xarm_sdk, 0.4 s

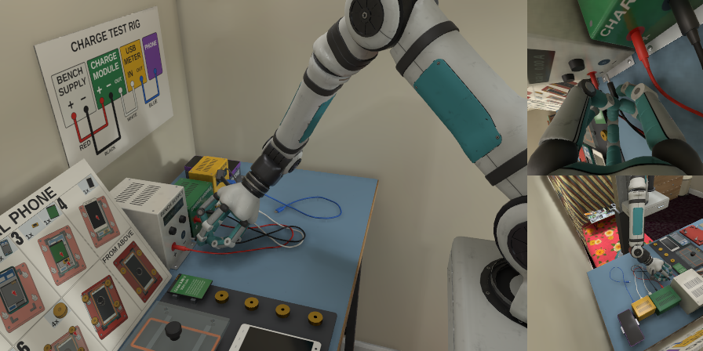R 667 -168 42, 55 48 -68, -81 13 -57, 0, tips 0 -1 128, 14 -3 148, 9 9 132, -9 6 132, -18 -6 147. Base. Camera 272 520 647, 30 -81 -50, -94 -33 -4
arm.set_servo_cartesian([667.3, -168.5, 42.1, -140.1, 27.5, -77.6])
arm.set_gripper_position(1)
arm.move_thumb(0.0, -1.2, 128.4)
arm.move_index(14.0, -3.4, 147.6)
arm.move_middle(8.7, 9.3, 132.0)
arm.move_ring(-8.6, 5.8, 132.3)
arm.move_little(-18.0, -5.8, 146.7)
base.move(0.0, 0.0, 0.0)

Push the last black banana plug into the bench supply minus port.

arm.set_servo_cartesian([668.8, -169.1, 40.4, -139.9, 27.3, -77.4])
arm.set_gripper_position(0)
arm.move_thumb(0.0, 2.1, 126.1)
arm.move_index(11.9, -3.3, 146.8)
arm.move_middle(3.6, 4.4, 127.4)
arm.move_ring(-1.0, 1.0, 126.7)
arm.move_little(-18.2, -5.8, 146.8)
base.move(0.2, 0.0, 0.0)
